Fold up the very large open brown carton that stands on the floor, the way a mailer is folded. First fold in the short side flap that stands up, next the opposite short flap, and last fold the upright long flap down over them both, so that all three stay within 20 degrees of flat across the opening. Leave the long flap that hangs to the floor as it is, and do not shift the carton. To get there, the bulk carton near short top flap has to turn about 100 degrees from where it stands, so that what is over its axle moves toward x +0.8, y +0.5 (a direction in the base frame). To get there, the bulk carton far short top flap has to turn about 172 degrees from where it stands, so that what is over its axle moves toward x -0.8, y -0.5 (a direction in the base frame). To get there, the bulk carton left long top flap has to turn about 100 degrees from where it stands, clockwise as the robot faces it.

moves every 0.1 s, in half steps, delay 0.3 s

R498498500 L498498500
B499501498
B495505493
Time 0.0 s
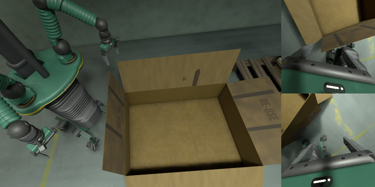C557 R363708306500600500451500413110e317598354 L430698455500600500451500413110e361593463

R498496502 B489510487
L498496506 B483515480
B479519474
L500498508 B474524467
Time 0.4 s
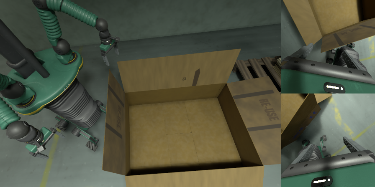C557 R361708306500600500450500413110e316598355 L429698455500600500450500413110e361593464

B470528461
R500496504 B466532456
B462536452
B458539447
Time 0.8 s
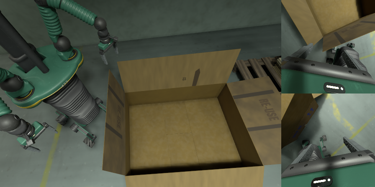C557 R346708315500600500443500418110e307597366 L427698457500600500442500418110e360593471

B456542443
B453545440
B451547437
B450549435
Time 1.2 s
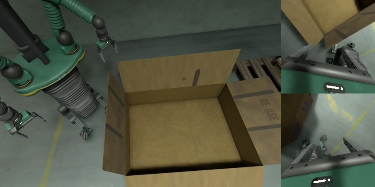C557 R318708337500600500429500429110e288597396 L423698462500600500429500429110e360593489

B450550433
B449550433
B449550433
B449550434
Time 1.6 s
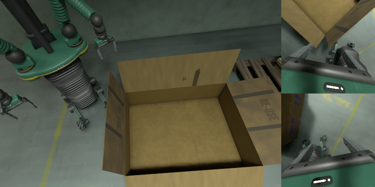C557 R296708362500600500418500443110e277598421 L421698468500600500418500443110e362593502

B450549435
B452547437
B454544440
B456542443
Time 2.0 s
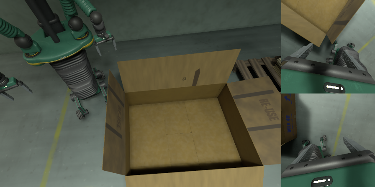C557 R275708397500600500408500460110e269598458 L419698475500600500408500460110e369593520

B459539447
B463536452
B466531457
B470527462
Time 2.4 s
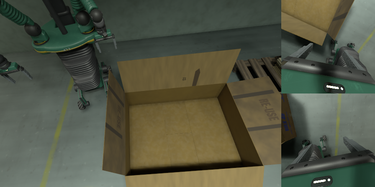C557 R263708430500600500403500478110e268598492 L419698481500600500403500478110e377593535

B475523468
B480519474
B485514481
B490509487
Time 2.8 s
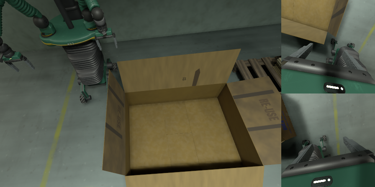C557 R258707455500600500400500490110e271598517 L419698485500600500400500490110e385593545

B495504494
hold
hold
hold
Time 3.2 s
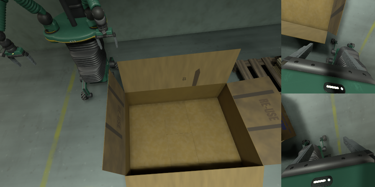C557 R258707465500600500400500495110e274598528 L420698487500600500400500495110e389593549

hold
hold
hold
hold
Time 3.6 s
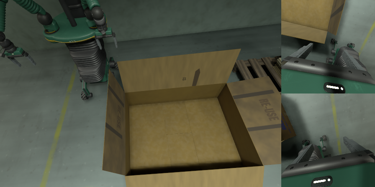C557 R257708465500600500400500495110e274598529 L419698487500600500400500495110e389593549

hold
B500502500
B500506500
B501511500
B501517500
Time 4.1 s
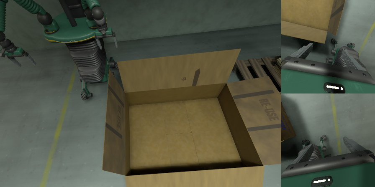C557 R257708465500600500400500495110e274598529 L419698487500600500400500495110e390593549

B501522500
B502528500
B502532501
B502537501
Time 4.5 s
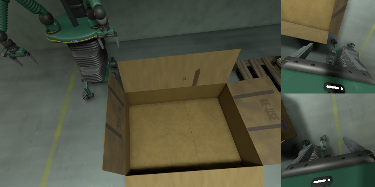C557 R262708464500600500400500495110e278598529 L424698487500600500400500495110e394593549

B502542500
B503546500
B503550501
B503554501
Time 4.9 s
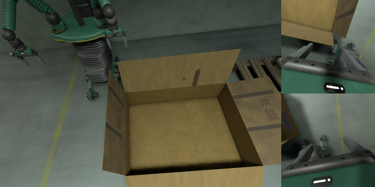C557 R278708464500600500400500495110e292598529 L440698487500600500400500495110e408593549

B503558501
B504561501
B504564501
B504566500
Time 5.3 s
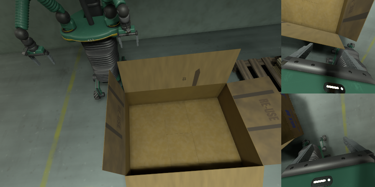C557 R300708464500600500400500495110e314598528 L463698487500600500400500495110e430593549

B504568500
B504570501
B504572501
B504573501
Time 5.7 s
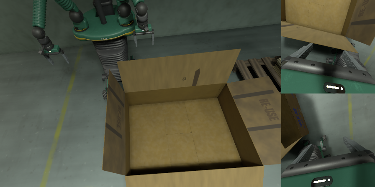C557 R329708463500600500400500495110e342598528 L491698487500600500400500495110e458593549

B504574501
B504574501
B504573501
B504573501
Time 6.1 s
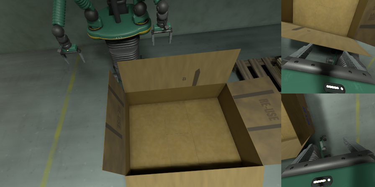C557 R361708463500600500400500495110e373598527 L523698487500600500400500495110e489593549

B504572501
B504571501
B504569501
B504567501
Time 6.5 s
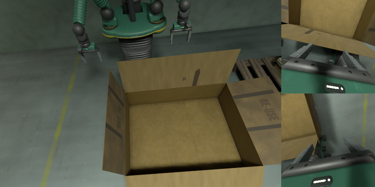C557 R394708463500600500400500494110e406598527 L556698487500600500400500494110e522593549

B504564500
B504561500
B504558501
B503555501
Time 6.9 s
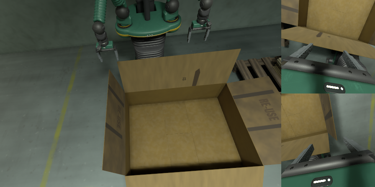C557 R425708463500600500400500494110e437598527 L587698487500600500400500494110e552593549

B503551501
B503547501
B502542500
B502538500
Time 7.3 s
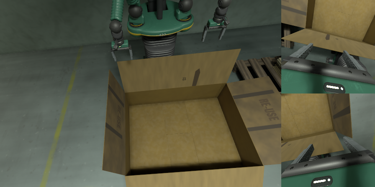C557 R450708462500600500400500494110e463598527 L612698487500600500400500494110e578593549

B502533500
B502528500
B501523501
B501518501
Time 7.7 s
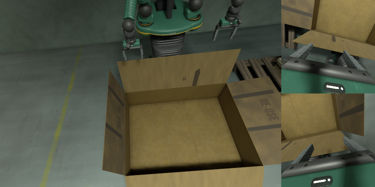C557 R468707463500600500400500494110e482598527 L630698488500600500400500494110e597593549

B501512500
B500507500
hold
hold
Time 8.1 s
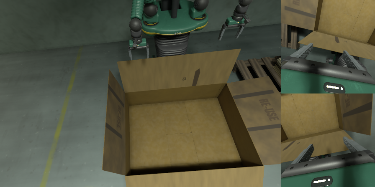C557 R478707462500600500400500494110e492598527 L640698488500600500400500494110e608593550

hold
hold
hold
hold
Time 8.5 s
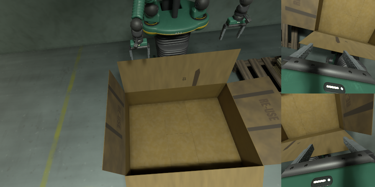C557 R479708463500600500400500494110e494598527 L640698488500600500400500494110e609593550

hold
hold
R482494496496496496500 L520504498496494506460
R464488489494490492500 L542510495494488512460
R444482485490484488500 L566518491490482516460
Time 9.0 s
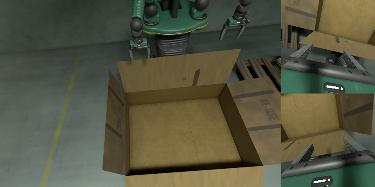C557 R479708463500600500400500494110e494598527 L640698488500600500400500494110e610593550

R430480482486480486500 L582524492486478518460
R418480486484478484500 L592528496482474520460
R416480490484478486500 L594528498482474520460
R418482494482478486500 L596530502480474518460
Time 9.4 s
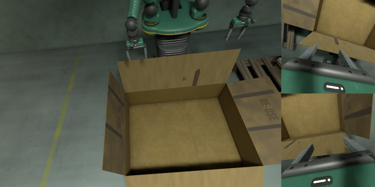C557 R472706460505600497401505487110e490598527 L648700487493600496401493486073e614594546

R418486498480478488500 L596534504480474516470
R418488502480480490500 L596536508480472516500
R420490506480480490500 L594538510480472516500
R424492512478480490500 L590540514478472514500
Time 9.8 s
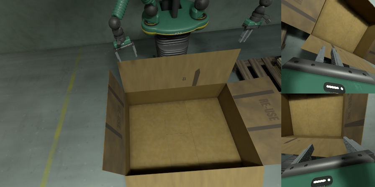C557 R455702458518598487405513471110e480601526 L667707486481596481407476471015e629599540

R426494516478480490500 L588544516478472512500
R428498520478480490500 L586544520478472512500
R429500524476480491500 L584546522478472514500
R433502529476482491500 L579548524476472511500
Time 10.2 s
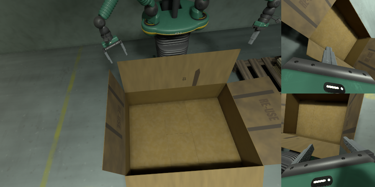C557 R439701458528593477412516455110e468606527 L687715488475590464418461458000e646609540

R439502533476482491500 L575550526476472511500
R443506535476484491500 L571552526476472511500
R445510539476484491500 L567554527476472511500
R451514543474484491500 L561554529476474509500
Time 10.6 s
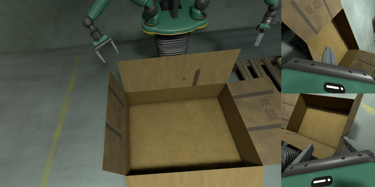C557 R424701463539586468421513440110e455614531 L704726492476581446431447451000e662622546

R455516545474484491500 L557556531476474509500
R461518549474484491500 L551556531476472509500
R467518549476484491500 L545556529476472509500
R475516543480488494500 L535546525480478508500
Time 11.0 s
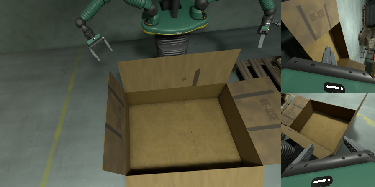C557 R413703471549577459430507429110e443624536 L719737498482568429446433449000e674639555

R485512534486492496500 L524532519484484504500
R494506518492496498500 L512516510
R498502506 L504504502496496500500
hold
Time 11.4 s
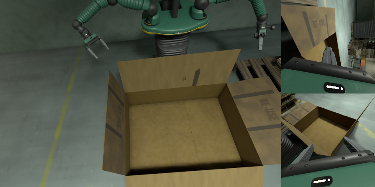C557 R406707480558567453438498421110e434637542 L728749504491555417460422453000e679657565

hold
hold
hold
hold
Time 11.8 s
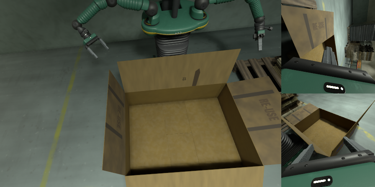C557 R405708483559564451440496420110e433639544 L730751505494551414462419454000e680660568

R500496502 L500496500
hold
L500496502
hold
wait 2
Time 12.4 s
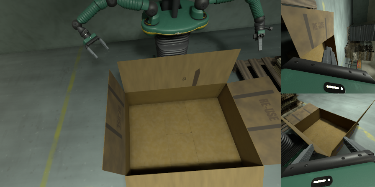C557 R405708483559564452440496420110e433639544 L730751505494551414462419454000e680660567

hold
R500504500 L500504500
R498510500e498518498 L500510500e500512498
R500518500e500526500 L498518500e500520498
R500524502e500530500 L498524500e500526500
R500528502e500532500 L500528500e500532500
R500536502e498540500 L502536502e500540500
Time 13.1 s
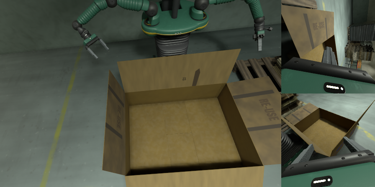C557 R405710483559564452440496420110e433640544 L730753505494551414462420454000e680661567

R500544500e498548500 L500542502e500546500
R500548500e498550500 L500548500e500550500
R500554502e498552498 L500554500e500556500
R500556502e498554498 L500556500e502558500
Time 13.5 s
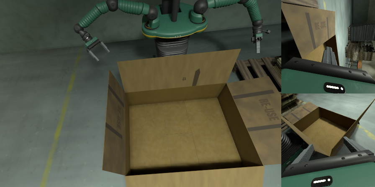C557 R405717483559564452440496420110e433647544 L730760505494551414462419454000e679668567

R500552500e498552500 L500552500e500552500
R500546500e498550500 L500548502e500548500
R500544502e500548500 L500544502e500546500
R500546502e498548500 L500546500e500548500
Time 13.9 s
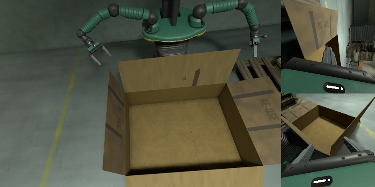C557 R405729483559564452440496420110e433658544 L730772505494551414462419454000e680679567

R500546500e498548498 L500544500e500546500
R500546500e498548498 L500544500e500546500
R500540502e500546500 L500540502e500542502
R500542502e500546500 L500542500e500544500
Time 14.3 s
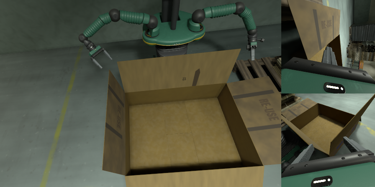C557 R405739483559564452440496420110e432668544 L730782505494551414462419454000e680690567

R500544502e500548500 L500544500e500546500
R500546500e498550500 L500546500e500548500
R500546500e498550500 L500546502e500548500
R500548500e498550498 L500548502e500550500
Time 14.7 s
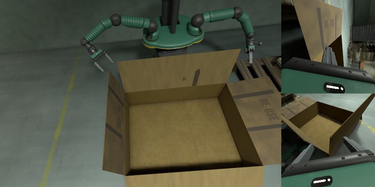C557 R405748483559564452440496420110e432678544 L730792505494551414462419454000e680699567

R500544502e500548498 L500544500e500546500
R500544502e500548500 L500544500e500546500
R500544500e500548500 L500544500e500546500
R500546500e498550500 L500546500e500548500
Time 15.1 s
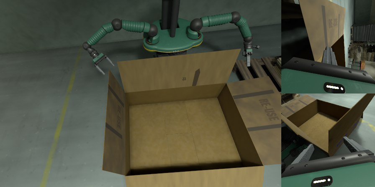C557 R405759483559564452440496420110e432688544 L730802505494551414462419454000e680709567

R500546500e498548500 L500546500e500548500
R500542502e500546500 L500542502e500544500
R500542502e500546498 L500542502e500544500
R500546500e500548498 L500546500e500548500
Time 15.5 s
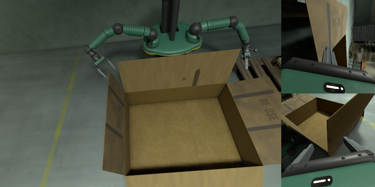C557 R405769483559564452440496420110e432698544 L730812505494551414462419454000e680719567

R500546500e498550500 L500546500e500548500
R500546500e498550500 L500546500e500548500
R500544502e500548500 L500544500e500546500
R500544500e500548500 L500544500e500546500
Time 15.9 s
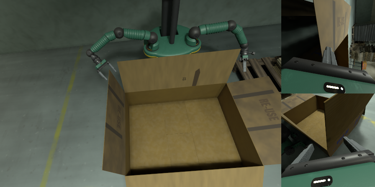C557 R405778483559564452440496420110e432708544 L730822505494551414462419454000e680729567

R500546500e500548500 L500546500e500548500
R500548502e498550500 L500546500e500548500
R500546502e500548500 L500546500e500548500
R500544500e500548500 L500544502e500546500
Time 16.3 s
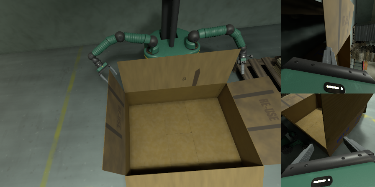C557 R405789483559564452440496420110e432720544 L730833505494551414462419454000e680742567

R500544500e500548498 L500544502e500546500
R500542500e500546500 L500542500e500544500
R500536500e500544500 L500536500e500538500
R500528502e502538500 L500530500e498532500
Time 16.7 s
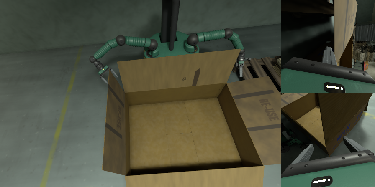C557 R405798483559564452440496420110e432728544 L730841505494551414462419454000e680749567

R500522502e500528500 L500522500e502524500
R500516500e498520500 L500516500e500518500
R500510500 L500510500e500512500
hold
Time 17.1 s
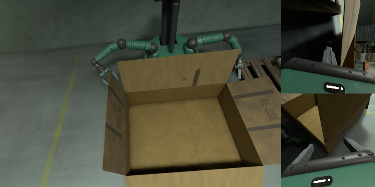C557 R405806483559564452440496420110e433737544 L730849505494551414462420454000e680757567

hold
hold
R504502500500498498500
R522506494500494492500 L500500494
R546510489498490486500 L498500484498498502500
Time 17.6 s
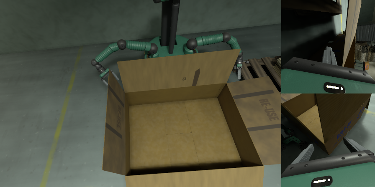C557 R405807483559564451440496420110e433739544 L730851505494551414462419454000e680760567

R576510486496484480500 L497502474496498502500
R596506484497480476500 L497504470494498502500
R598502488497480476500 L499506466494498502500
R592500494497484476500 L499506466494498504500
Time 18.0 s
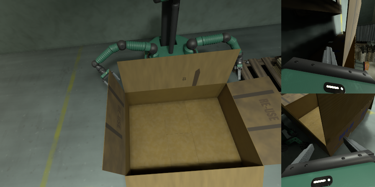C557 R409809482564561454442498418110e432740543 L730851504494551414463419455000e680760567

R584512498497488476500 L497504466494498504500
R576528500497492474500 L497502466494498504500
R558548501497496472500 L497498466494496504500
R540560503499502474500 L495496466494498504500
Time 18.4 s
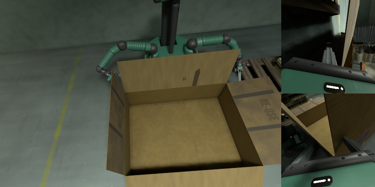C557 R429810479579548461454505412110e433740541 L729852497494547412465417458000e680764565

R524564503500504480500 L493492466494498504500
R516560500502504486500 L495488468494498506500
R508554498504504492500 L495486474494498506500
R504546498506504496500 L494486482496500504500
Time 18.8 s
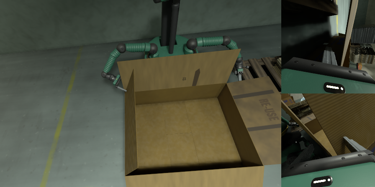C557 R441819479587531463458511410110e430748541 L728853490494543410468414461000e680766562

R502536498506504498500 L496490492
R500532496508502500500 L500494498498500502500
R498526496508502502500
R500520496508500502500 L500498502500500500500
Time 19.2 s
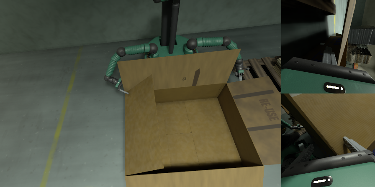C557 R444831479588525461456516412110e428760540 L727851484494540408472411464000e680767561

R500516496508500502500
R502516496508500502500
R502514498508500504500
R500512498508500504500
